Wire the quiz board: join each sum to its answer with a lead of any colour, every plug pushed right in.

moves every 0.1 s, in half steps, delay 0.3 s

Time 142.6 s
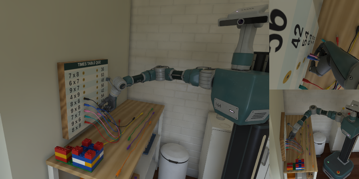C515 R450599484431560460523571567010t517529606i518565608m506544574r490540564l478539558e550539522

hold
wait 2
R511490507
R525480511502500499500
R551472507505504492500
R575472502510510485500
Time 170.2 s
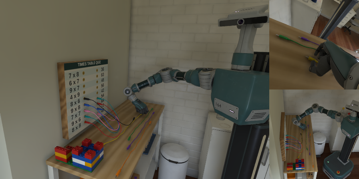C515 R522625536512597522588500452010t517529606i518565608m507543574r490540566l478539559e564543531

hold
Rt500502500i500497500
Rt500505500i500495500
hold
Ri500495500
Ri501495500
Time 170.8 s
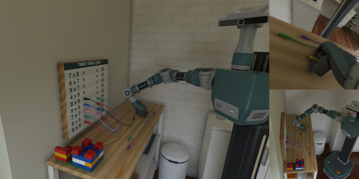C515 R522628536512597522588500452009t517530606i518564608m507543574r490540566l478539559e563544531

Rt500502500
Rt500499500i500500501
Rt501507496i501493496m500500499r500500499l501500499
Rt502516491i503485490m500500497r500500497l501500497
Rt503522486i505480485
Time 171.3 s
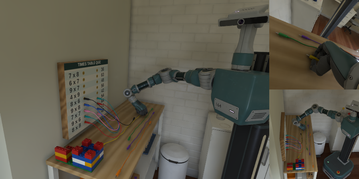C515 R522628536512597522588500452002t518534606i519558608m507543574r490540566l478539559e563544531

Rt502519489i504482488m500500497r500500497
Ri504482489m500500497r500500497l500500498
Rt502519489i504481488m500500497l500501498
Rm500500497r500500497l501501498
Rt502520487i504480486m500500497r500500497l501501498
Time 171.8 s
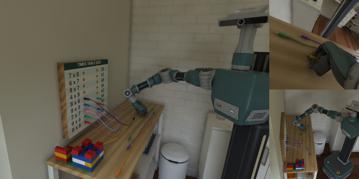C515 R522628536512597522588500452000t518536605i519556607m507543570r490540562l479539556e563544531

R502498499t502519488i504481487m500500497l500501498
R504486500500494504500t501515491i503484490m500500497r500501498l500500498
R505468497500488507500t501512493i502487492m500501498l500501498
R510448489498482513500t501508496i502490494m500501498r500501498l500501498
R516440479498476515500t500503498i500495497m500501498r499501498
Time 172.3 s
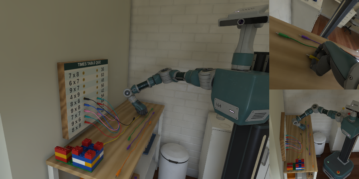C515 R522627536511597522588500453000t518536605i519556607m507543565r490540558l479541553e563544531

R528448453499470517500t500502499i499496498m500501498
R536462427500466519500t500503498r499501499
R533470415498464520500t500502499i500497498r500502500
R520470412496464521500t500503499i501496498m500500501
R491464422496464521500t500504498i501496497
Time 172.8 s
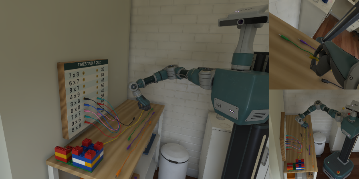C515 R525616532496598521595511470000t518535606i519556608m507545562r490542556l478542551e575537537

R463456434498464520500i501495497
R437450442498464520500t501505498
R421446449497464523500t500503499i500497498
R416444452497462523500t500501500i500498499m500500501l500500501
R417442454499462522500m500500502r500499501
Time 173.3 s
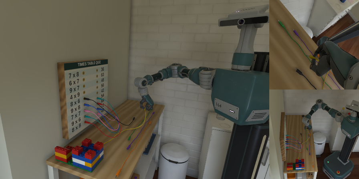C515 R522605509468594513595531506001t518535606i519556607m507545563r490543556l478542551e581535539

R416442452499464522500m500499502r500499502l500499502
R416444452499464522500t500504499i501496499
R419444453499464522500
R417444454498464524500i501496498
R417444454498464524500t501505498i501495497m500501499r500500499l501501499
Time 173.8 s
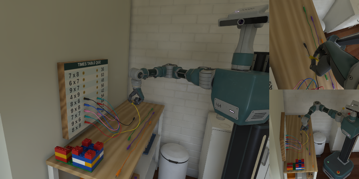C515 R498590495449586496580549535001t518535606i519556608m507544565r490542558l478541552e568536534

R417444454497462523500t501506497i501494496r500501498
R416448457499464522500m500501498l500501499
R417456463499466522500t500507496i501493496
R424480482498468520500
R436504501499472517500
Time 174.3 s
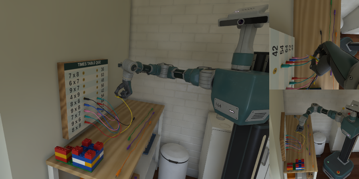C515 R475575482438574474552563557000t518535606i519556608m507545564r490543557l479542552e556536527

R451516511499480514500
R468516512499488510500
R485510506499494505500
Rt500506497i501494496
R503500501501500502500t500503499i500496498
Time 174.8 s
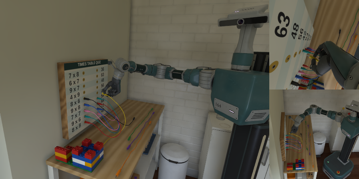C515 R456572480436564458526570566000t518535606i519556608m507545563r490543556l478542551e550537522

Rm500499501
Rm500499502r500499501l501499501
Ri501497498
Rm500500502r500499502l501499502
R503498498
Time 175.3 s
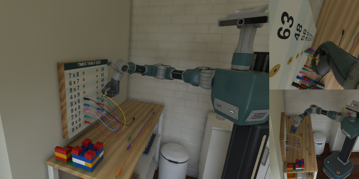C515 R455573480436563456524570567000t518535606i519556608m507545563r490543556l478542551e551537523

hold
R500498500
R492498502
R487498501499502498500
R488498500
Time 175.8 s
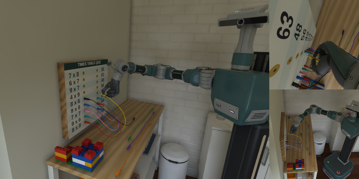C515 R455574480436563457524570567000t518535606i519556608m507544566r490542559l479541553e551537523

R492498502500500500500
R495498503
R497498502
R497498499
R499498498501500502500
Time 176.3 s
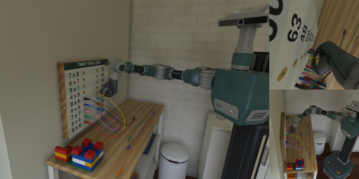C515 R452574481436564457525571566000t518535606i519556608m507544566r490542559l479541553e549537521

R501496502502502503500
R502494503502504503500
R503492505500504504500
R503492505500504504500
R501494506502504503500t501503498i500496497
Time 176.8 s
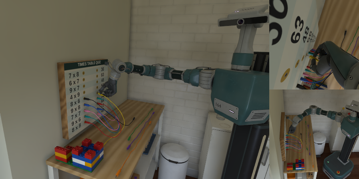C515 R451573482435563458525570567000t518535606i519556608m507544566r490542559l479541553e548537521

R502494503502504503500r500500499l500500499
Ri500496498
R502496499
Rl500500501
Rr500500501
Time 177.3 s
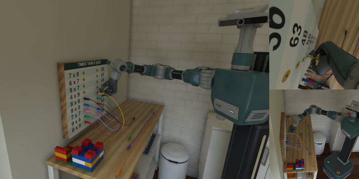C515 R451572484431561461525571566001t517534607i519556608m507544566r490542558l479541553e549537522

hold
Rt501506497i501494496m500500501
R500498500t501510495i502490494
R498500501t502512494i503489493m500500499r499501498l500501499
R496500500t502513493i503488493m500500498l500501498
R491498501t502516491i501485490m500500497
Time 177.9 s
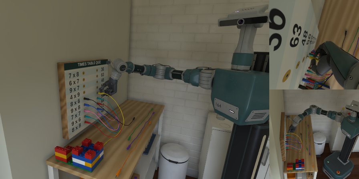C515 R451572484431561461525571566001t518534606i518556608m507544566r490542559l478541553e549537522

R488496500t503518489i499483488r500500499
R490498503t504514492i503487492m500501498r500501498l500500499
R490496503
R488496503t504517490i503485490
R488498503t505519488i504483488
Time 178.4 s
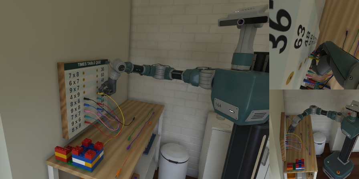C515 R449572484432561461525570566000t516535607i519556608m507544563r490543557l478542552e548537521

R489498502t505522486i504481487
Rt506524484i505479485
Rt506525483i505478484
hold
Rt506525482
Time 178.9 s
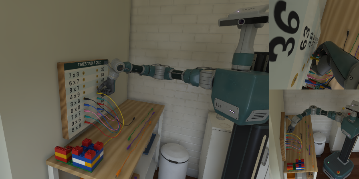C515 R447572485432561461525570566001t516535607i519556608m507545562r490544555l478542551e547537520

hold
hold
R500498500
R503498498
R505498497
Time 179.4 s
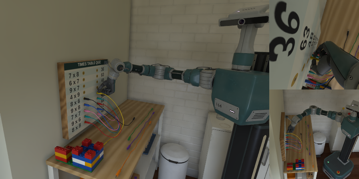C515 R447572485432561461525570566001t516535607i519556608m507545562r490544555l478542551e547538520

Rt505520487i504483488
R505498497t501507496i501493496
Rt500499500i500501500
hold
Rt500498500i500503500
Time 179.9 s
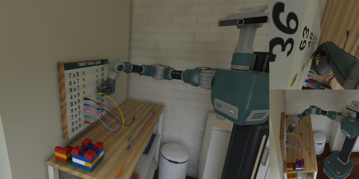C515 R447572485431561461525571566001t516535607i519556608m507545562r490544555l478542551e548537520

Rt500497500i500503500
Rt500494500i499507500m500499502r500499501l500499501
Ri499507500m500499505r500497503
Rt501497500i499505500m500499506r500499505l501498505
Rm499500506r500497505l501499504
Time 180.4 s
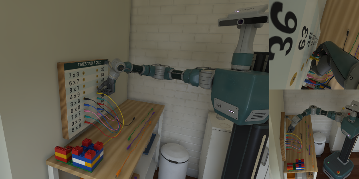C515 R448572485431561461525571566004t516533607i519559608m507545562r490544555l478542551e548537520

Rm499500506r500499507
Rm500499505l501500504
Rl501499504
Rm500500502r500500502
hold
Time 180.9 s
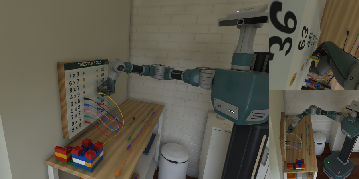C515 R448572485431561461525571566011t517528607i517565608m506544570r490540562l478540555e548537520

hold
R512488505
R528478511502502499500
R557472510501516490500
R582478505501528483500
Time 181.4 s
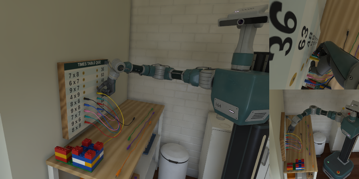C515 R448572485431561461525571566011t517528607i517565608m506544574r490540566l479539559e548537520

R591500520501534478500
R588524543500534477500
R585538561500534477500
R583542565503532477500
R583544565503532477500
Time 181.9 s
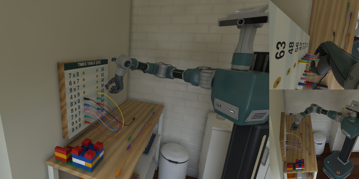C515 R463568489432568473543566561011t517528607i517565608m506544574r490540566l479539559e554536525

R582544563501532478500
R581542566501532478500
R581542566501532478500
R581542566503532477500
R578542565503532477500
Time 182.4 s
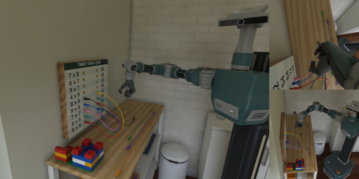C515 R486580507442581493571554544011t517528607i517565608m506544574r490540566l479539559e567536533

R578542565501532478500
R579542567501532478500
R579544567502532480500
R578544565502532480500
R579542567501532478500
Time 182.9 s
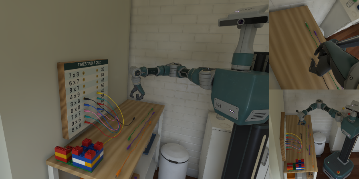C515 R507592526460591509590538521011t517528607i517565608m506544574r490540566l479539559e580534539

R579542567501532478500
R579544567501532478500e519500505
R575544563502532480500
R557550550502530480500
R539554535502528480500
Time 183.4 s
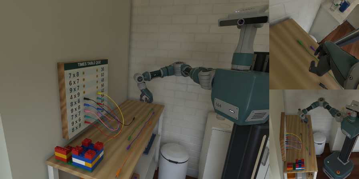C515 R529604545483597519598519493011t517528607i517565608m506544574r490540566l479539559e589531541

R519550517502524485500
R505538504503516489500
R501520497501508495500
hold
hold
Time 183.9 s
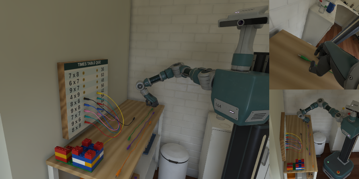C515 R543618557506597523594502466011t517528607i517565608m506544574r490540566l479539559e586534540

hold
R511508522
R517518541
R515520533
R505518513
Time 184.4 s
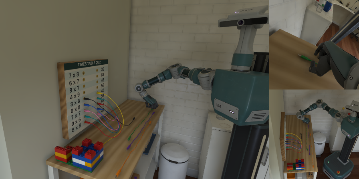C515 R544621557509597523593500463011t517528607i517565608m506544574r490540566l479539559e583536540

R504518502
R504516500
R502510499
hold
Rt500501500
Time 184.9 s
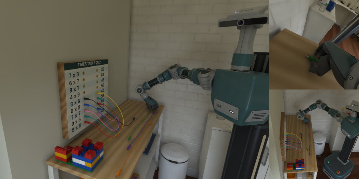C515 R546626563509597523593500463011t517528607i517565608m506544574r490540566l479539559e582537539

Rt500503500i500497500
Rt500505500i501495500
hold
Ri501495500
Ri500495500
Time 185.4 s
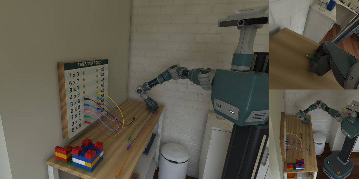C515 R546627563509597523593500463009t518530606i518564608m506544574r490540566l479539559e581537539

Rt500502500i500495500
Rt500502500i500495500
Rt500503498i501496498
Rt501512493i502488492m500500498r500500498l500501498
Rt502515491i503486490m500500497r500500497l501500497
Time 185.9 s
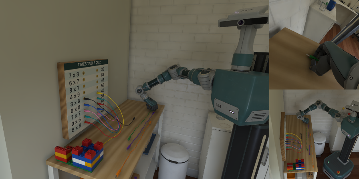C515 R546627563509597523593500463002t518533606i518557608m506544574r490540566l479539559e581537539

Rt502511494i500489493m500500497l501500497
Rt503513494i497489494m500500497r500500497l501500498
Rt503513494i501487494m500500497r500500497l500501498
Rt503514493i503487493m500500497
Ri503486492m500500497r500501498l500501498
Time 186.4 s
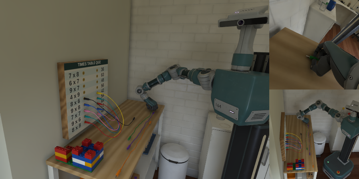C515 R546627563509597523593500463000t517535605i519556607m506544571r490540563l479539556e581537539

R501498497t502515492i503486491r500501498
R501486497499494503500m500501497r500501498l500501498
R502468496500488507500t502514493i503487492r500501498
R499444491498482513500t502510495i502490494m500500497r500501497l500501498
R492430482498478515500t501505498i501494497m500500497l500501498
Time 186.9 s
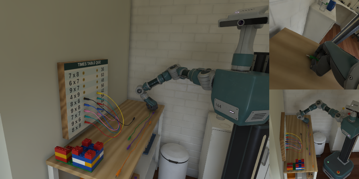C515 R546627563509597523593500464000t518535605i519556607m506544567r490541560l479540554e581537539

R473432462497474518500m500501498r500501498
R453440444497470518500t501506497
R438446430497470518500t501508497i501492496r500501499e504504502
R432448424497470518500t501508496e491512501
R430450421497470518500t501507497i501493496r499501499
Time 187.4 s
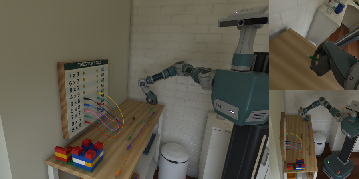C515 R541612558491597521598513483000t518535606i519556608m506545562r490542556l478542551e592530541

R430450421497470518500t501504499i501495498
R431450423498470520500t501503499i501496498m500499501r500500501l500500501
R431448423498470520500m500499502
R432448422497470518500r500499502l501499502
R431450423497470518500m500500502
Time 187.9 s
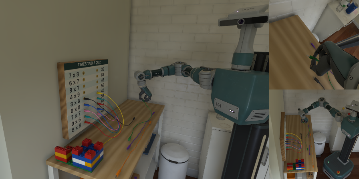C515 R521598537470595512595529510001t518535606i519556608m506545562r490543556l478542551e590532541

R431450423498470520500
R431448423498470520500
R431448423498468520500
R431448423498468520500
R431450423496470521500
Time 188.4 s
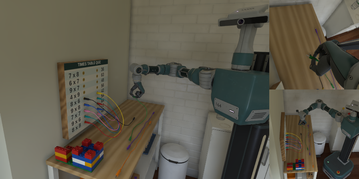C515 R501584516452588499582545535000t518535606i519555608m506545565r490542558l479541553e578534538

R429448424495470519500
R429448424497470518500t500504498e445494470
R429450424498470520500
R431454427498470520500
R433462438498470520500
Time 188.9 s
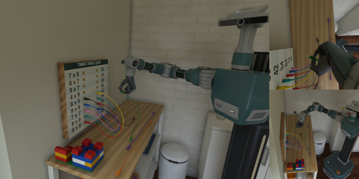C515 R481570494441578481560559554000t518535606i519555608m506545565r490542558l479541553e563536531

R434480463498472520500i501495497
R437502488497476518500t501505498m500500499r500501499l500500499
R452516505498482513500t501506497i501494496m500500498r500501498l500501499
R467518510498488508500t501507497i501493496
R485512506499494505500
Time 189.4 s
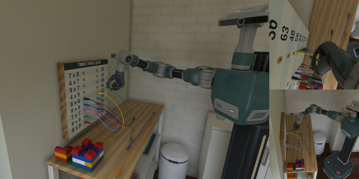C515 R462562479436567462533568565000t518535606i519555608m506545565r490542558l479541553e550535522

R498502504t500506497i501494496l500500499
Rt500505498i501494497
Rt500503499i501496498
Rm500500501r500500501l501499501
Rm500500502l501499502
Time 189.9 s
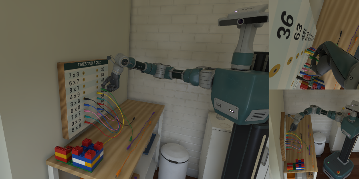C515 R455565480436563456524571567000t518535606i519555608m506545563r490543556l478542551e549536522

Rr500499502
hold
hold
R495500503
R488500507
R487500505
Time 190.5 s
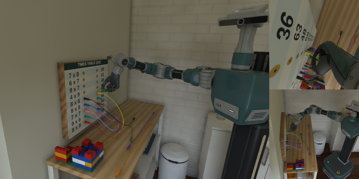C515 R455565480436563457524571566000t518535607i519555608m506545565r490542558l478541553e549536522

R490498503
R494496501
R496496500
R497498499
R498498501
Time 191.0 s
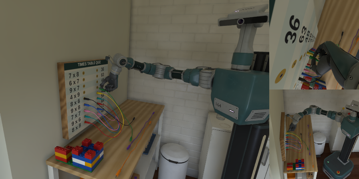C515 R452565482436563457524571566000t518535607i519555608m506545565r490542558l478541553e548536521

R501496502501502502500
R501494502502504503500
R502494503502504503500
R502494503500504504500
R502492503501506506500
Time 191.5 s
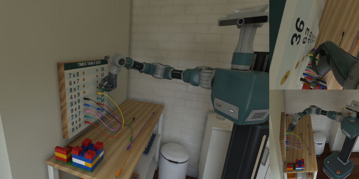C515 R451565482435563457524571566000t518535607i519555608m506545565r490542558l478541553e547536520

R502494503
R501496502502502503500t501504498m500500501
hold
hold
Rt502506497i501495497m500500499r500501499
